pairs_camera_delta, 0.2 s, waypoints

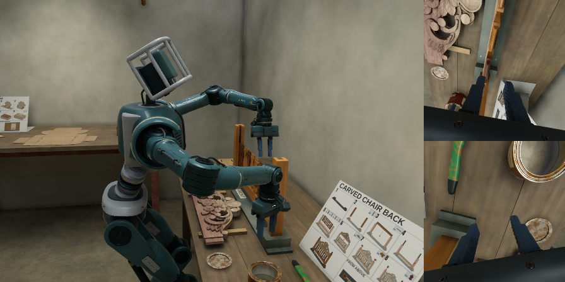R 184 307 1074, -2 96 27, -77 15 -62, 50. L 229 55 1359, 3 100 2, 98 -3 18, 30. Base. Camera 1419, 2 -96 -27

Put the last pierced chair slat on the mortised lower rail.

R: position x=+0 y=+0 z=+0 rotation rx=-0.2 ry=-0.7 rz=-0.2 grip=+1 | L: position x=+7 y=-40 z=+107 rotation rx=+0.3 ry=+0.1 rz=+0.2 | base forward=+0 left=+0 turn_left=+0.0
